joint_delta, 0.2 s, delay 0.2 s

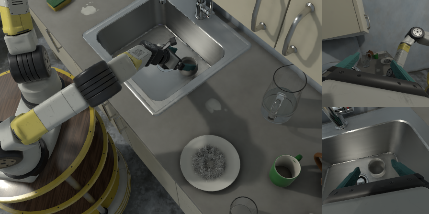R joints -23 63 33 92 65 -27 90, 597 384 861, 47 48 -74, 72 -70 0, 110. L joints 110 24 59 100 57 89 38, 452 424 1257, 66 -75 -7, -71 -58 -40, 110. Camera 710 -493 2046, -13 47 -87, 99 12 -9

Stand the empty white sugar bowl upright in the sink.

R503404515534653505388501 L500500500500500499500500
